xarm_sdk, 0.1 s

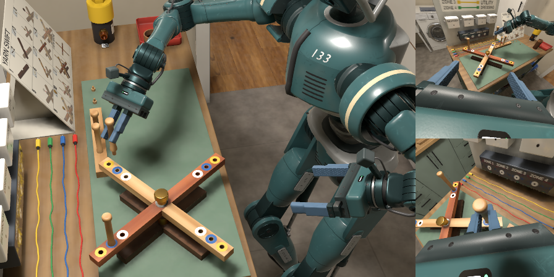R 588 -75 203, 65 46 -61, 57 -82 0, 14. L 297 346 330, 64 -66 -39, -75 -66 -11, 110. Base. Camera 770 1023 1221, -27 -68 -69, -93 37 0
right.set_servo_cartesian([588.2, -74.8, 203.2, -179.9, -52.8, 35.0])
right.set_gripper_position(108)
left.set_servo_cartesian([297.4, 345.8, 330.0, -163.5, -66.1, -63.8])
left.set_gripper_position(850)
base.move(0.0, 0.0, 0.0)

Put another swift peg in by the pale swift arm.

right.set_servo_cartesian([588.2, -60.0, 185.2, -179.9, -52.9, 35.0])
right.set_gripper_position(0)
left.set_servo_cartesian([297.3, 345.7, 330.1, -163.5, -66.1, -63.8])
base.move(-0.2, 0.0, 0.0)
